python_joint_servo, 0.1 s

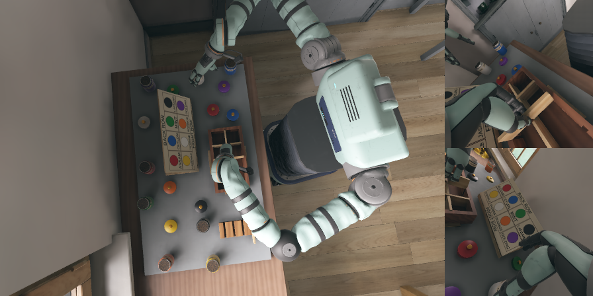R joints 43 92 -10 123 107 -81 51, 495 -303 167, 0 0 -100, 94 34 0, 81, tips 13 -10 103, 18 89 104, 3 90 105. L joints 96 42 -66 94 127 -87 -1, 492 0 97, -2 21 -98, 14 97 21, 2, tips 14 -30 105, 18 -44 105, 4 -45 105. Torso joints 139. Base. Camera 541 98 1105, -4 -14 -99, -96 27 0
right.servo_j([0.745, 1.608, -0.170, 2.153, 1.868, -1.406, 0.890])
right.gripper.move(0.081)
right.move_thumb(0.013, -0.010, 0.103)
right.move_index(0.018, 0.089, 0.104)
right.move_middle(0.003, 0.090, 0.105)
left.servo_j([1.677, 0.732, -1.152, 1.649, 2.216, -1.521, -0.009])
left.gripper.move(0.002)
left.move_thumb(0.014, -0.030, 0.105)
left.move_index(0.018, -0.044, 0.105)
left.move_middle(0.004, -0.045, 0.105)
torso.move(0.139)
base.move(0.000, 0.000, 0.000)

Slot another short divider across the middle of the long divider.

right.servo_j([0.748, 1.606, -0.173, 2.151, 1.868, -1.407, 0.890])
left.servo_j([1.677, 0.740, -1.156, 1.691, 2.157, -1.501, 0.012])
left.gripper.move(0.000)
left.move_thumb(0.016, -0.042, 0.101)
left.move_index(0.017, -0.038, 0.103)
left.move_middle(0.004, -0.042, 0.103)
